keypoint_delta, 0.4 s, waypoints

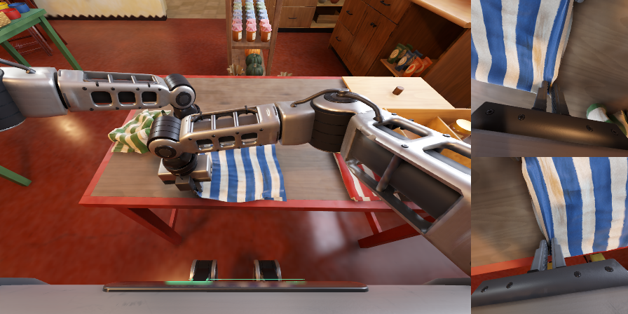R -107 442 213, 7 100 1, 100 -7 4, 9. L -115 442 352, 6 100 1, -100 6 -4, 10. Base. Head 0 54. Camera 1256, 0 81 58, 100 0 0

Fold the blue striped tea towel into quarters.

R509502500506499498494500498 L508502500505500500494501500 B500500500 E500499
